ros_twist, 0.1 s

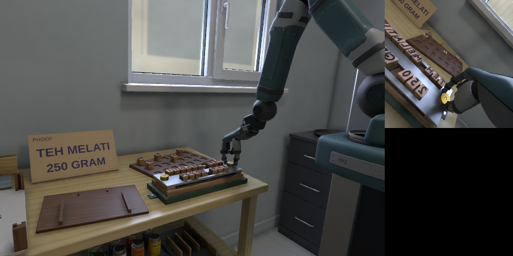R 96 -427 67, 0 0 -100, 5 -100 0, 4, tips 3 33 124, 26 60 126, 6 45 69. Base. Camera 724 212 365, -56 -80 -20, -82 56 5

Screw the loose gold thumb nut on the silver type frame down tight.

twist: {linear: {x: 0.000, y: 0.000, z: 0.000}, angular: {x: 0.00, y: 0.00, z: 0.00}}
gripper: {position: 0.000}
thumb: {thumb_x: 0.020, thumb_y: 0.008, thumb_z: -0.012}
index: {index_x: 0.000, index_y: 0.000, index_z: 0.000}
middle: {middle_x: 0.000, middle_y: 0.000, middle_z: 0.000}
cmd_vel: {linear: {x: 0.000, y: 0.000}, angular: {z: 0.00}}
